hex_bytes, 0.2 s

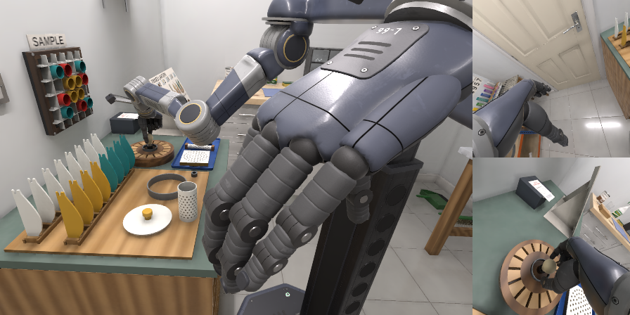R -326 396 946, 0 100 0, -7 0 100, 27, tips 15 18 125, 15 76 125, 6 44 74, -10 40 66, -21 39 59. L 51 127 149, 0 100 0, 94 0 35, 96, tips 15 12 123, 21 -106 124, 4 -106 125, -13 -107 122, -28 -104 102. Base. Camera 485, 2 44 90, 100 -5 0

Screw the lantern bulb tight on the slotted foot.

7F98047F480A7FC351B73800800800800800800800800800800800800800800800800800800800800800000800800800800800800800800800800800800800800800800800800
